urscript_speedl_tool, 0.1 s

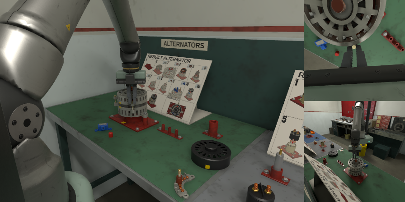R -81 277 819, 0 100 0, 100 0 -5, 9. Base. Camera 404, 0 32 95, 100 1 0

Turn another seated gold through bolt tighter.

speedl(in_tool([0.003, -0.007, 0.000, 0.00, 0.00, 1.23]), a=5)
rq_move(255)
set_base([0.000, 0.000, 0.00])
